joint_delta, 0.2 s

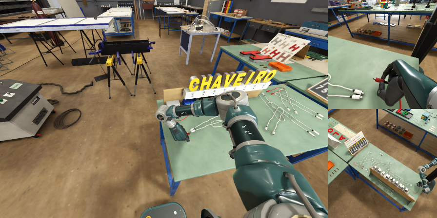R joints 81 30 -115 85 -90 104 66, 455 -229 64, 18 -57 -80, -98 -12 -14, 1, tips 17 34 106, 19 56 108, 7 44 65, -10 42 58, -22 41 53. Torso joints 764. Base. Head -11 46. Camera 133 -19 667, 68 -14 -72, -20 -98 0

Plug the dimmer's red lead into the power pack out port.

R511491483518450487446499t500503498i501495497m500499500r500500500l501499500 B500500500 E500500
